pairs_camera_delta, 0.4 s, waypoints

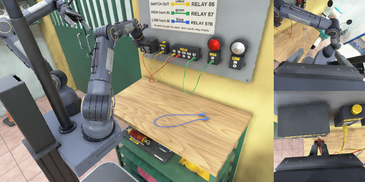R 67 -278 1279, 42 54 73, 72 30 -63, 11. L -302 -351 1005, 68 71 -18, -41 15 -90, 110. Base. Camera 783, -13 -83 -54

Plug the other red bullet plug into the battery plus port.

R: position x=+10 y=-7 z=+7 rotation rx=+0.3 ry=+0.0 rz=-0.2 grip=-11 | L: position x=+0 y=+0 z=+0
